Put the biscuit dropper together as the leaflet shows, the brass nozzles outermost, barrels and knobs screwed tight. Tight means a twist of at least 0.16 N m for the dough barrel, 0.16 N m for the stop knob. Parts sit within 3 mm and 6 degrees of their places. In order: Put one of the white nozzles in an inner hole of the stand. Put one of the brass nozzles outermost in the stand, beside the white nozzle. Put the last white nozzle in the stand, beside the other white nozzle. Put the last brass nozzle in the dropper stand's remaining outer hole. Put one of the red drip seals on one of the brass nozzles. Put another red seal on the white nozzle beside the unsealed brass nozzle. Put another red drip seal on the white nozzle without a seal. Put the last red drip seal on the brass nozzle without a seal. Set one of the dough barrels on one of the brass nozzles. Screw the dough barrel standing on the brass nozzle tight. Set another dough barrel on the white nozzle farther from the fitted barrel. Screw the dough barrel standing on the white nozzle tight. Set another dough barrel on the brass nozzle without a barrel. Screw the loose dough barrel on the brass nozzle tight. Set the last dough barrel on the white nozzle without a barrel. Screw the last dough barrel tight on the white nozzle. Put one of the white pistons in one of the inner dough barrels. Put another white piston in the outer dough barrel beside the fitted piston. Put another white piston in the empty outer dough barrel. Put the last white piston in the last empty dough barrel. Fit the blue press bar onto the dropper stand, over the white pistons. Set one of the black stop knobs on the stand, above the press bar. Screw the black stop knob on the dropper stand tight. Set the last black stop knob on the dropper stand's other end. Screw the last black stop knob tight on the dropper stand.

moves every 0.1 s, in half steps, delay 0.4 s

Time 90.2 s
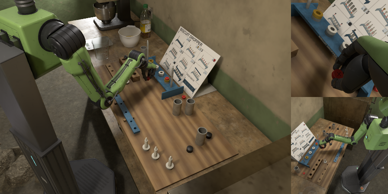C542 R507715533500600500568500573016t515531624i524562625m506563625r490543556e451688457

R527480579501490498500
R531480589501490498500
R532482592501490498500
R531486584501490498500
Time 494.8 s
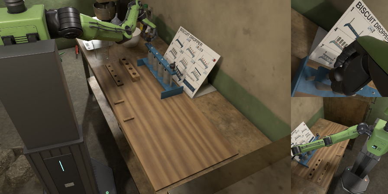C542 R509688602487598482599511492025t514527624i524567625m506565624r490540562e471646541

R498498496513568493500t500498500i500502500m500502500
R498498500504518498500t500498500i500504500m500503500
R500500502492456505500t501497500i500505500m500503500
R502500504483410510500m500503500
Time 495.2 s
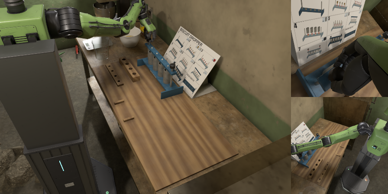C542 R509688602490599509570514430026t514525624i524568626m506566624r490540561e469641545

R502500504475390510500r500500501
R501500506473388508500t500498500m500502501r500500502
R497500508468388505500m500502501r500500503
R495502509466388499500r500500503
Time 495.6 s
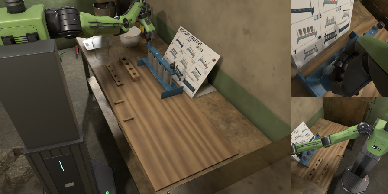C542 R509688602488599505579513440035t515522624i524573626m506570624r490540562e469641545

R493502507463388493500m500501500
R491502507463390487500t500504500i499495500m500496500
R488502503464392477500t500505500i499494500r500500501
R488504501469402473500i500494500m500495500
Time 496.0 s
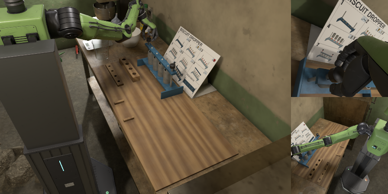C542 R509688602491597476599511506038t515520624i524573626m506573625r490540564e471646541

R492502501480440482500t500504500i500499500m500495500
R494502501493478493500t500504500
Rt501500500i500496499m501500500
Rt501507498i499492498m500497498r500500499
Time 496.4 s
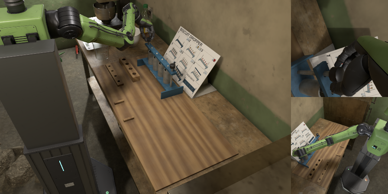C542 R508688602532585459567511574031t515524624i524570626m506569625r490540566e474653532

R498500502502508504500t502514496i499489497m500493497r500500497
R504498502514544517500t502519494i499488497m500491496
R508496501526584526500t502518495m500492497r500500497
R510496499532604525500t502518495r500500497
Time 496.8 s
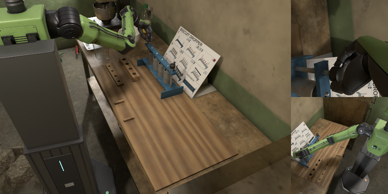C542 R508688602544581461553512584028t515526624i524570626m506567625r490540566e476656528

R508496497536608519500r500500497
R507496493537612511500r500500497
R505498491536614503500
R501498492534614497500t505519494r500501497
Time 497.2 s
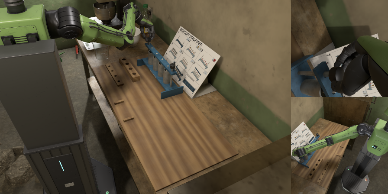C542 R509688602510592461586511549025t514527624i524568625m506566624r490540562e472651536

R499498492529612491500t504514496i499493498m500495499
R497500494527612490500t501505499i499498500m500498500r500500501
R498500496523608490500t499499500i500501500m500501500
R498500498513568493500t500498500i500502500m500502500
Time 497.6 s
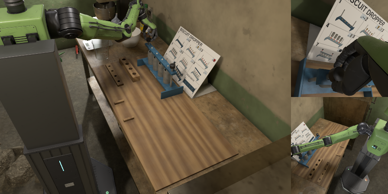C542 R509688602486598486598512482024t513527624i524567625m506565624r490540559e471646541

R500500498502518498500t501497500i500503500m500503500
R502500500492458505500t501496500i500504500m500503500
R504500504483410508500t501496501i500504500m500505501r500499503
R503500506477390510500i499503500r500499505
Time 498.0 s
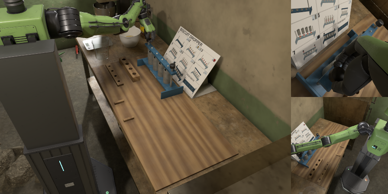C542 R509688602493599514558515420027t512525624i525569626m506567624r490541559e468639547

R501500506473388508500t501498500i499501500r500500505
R497500508468388505500t501499500
R495500509466388499500
R493500507463390493500r500500501
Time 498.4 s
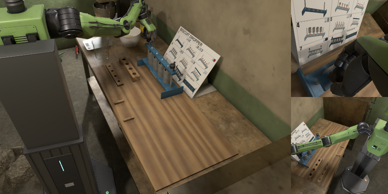C542 R509688602486599497589512457037t514521625i524574626m506573625r490540562e470643543

R490502505463390487500t501505500i500495500m500496500
R488504503464392477500t501506500
R488504501469402473500t500506500i500494500m500495500
R490502501480440482500t500505500i500499500m500495500
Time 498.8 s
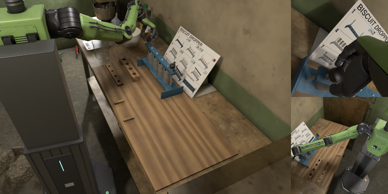C542 R509688602502594465593511535039t514520625i524574625m506573625r490540565e472649537

R496500500496486496500t500500499i500498499m500501500
R504500502513540515500t500507498i499494499m500498499r500500499
R508498503526584526500t501513497i499491498m500495498r500500497
R510496499535604527500t501510498i499493499m500496499
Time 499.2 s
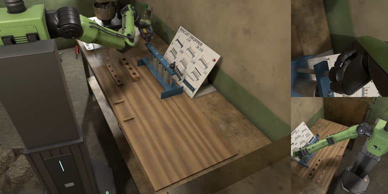C542 R508688602541582460556512582029t515525625i524570626m506569625r490540566e475655529

R510496497536608519500t503512498m500497499r500500497
R507496493537610511500t504513497i499493499m500496499r500500497
R505496491536612503500t504516496i499493498m500495499
R503498492534614497500t504517495i499492497m500495498r500500497
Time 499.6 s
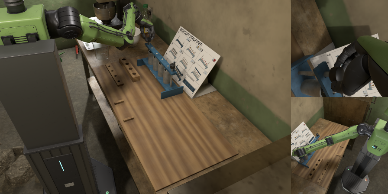C542 R509688602516590460581511557026t514527624i524568625m506567625r490540564e473653533

R501498492530614493500t503513496i499494498m500496498
R499498492527614490500t501504499i500498500m500499500r500500501
R497498494523606488500t500499500i500501500m500501500
R498498496513568493500t500498500i500502500m500502500
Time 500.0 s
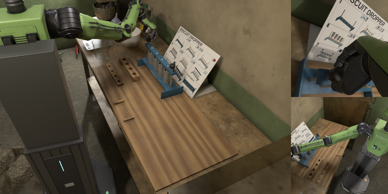C542 R509688602485598491595512472025t514527624i524568625m506566624r490540560e470644542

R500500498502518498500t501497500i500504500m500503500
R502500500492456505500t501496500i500505500m500504500
R504500504483410508500t501495500m500505501r500500502
R502500504477390510500t501496500m500503501r500500504
